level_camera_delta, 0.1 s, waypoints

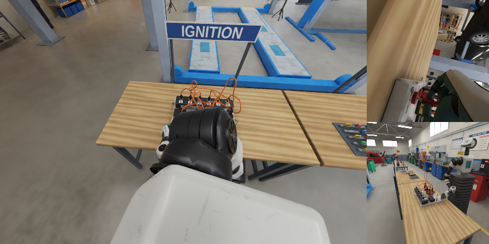R -60 676 415, 57 48 67, -74 -6 67, 2, tips 17 34 106, 18 57 108, 7 45 63, -10 43 56, -22 42 51. Base. Head -73 55. Camera 736, 0 82 57, 100 0 0

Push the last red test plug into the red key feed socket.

R500501500499500500498t500506497i502492495m500500500r501499500l500500500 B500500500 E502500
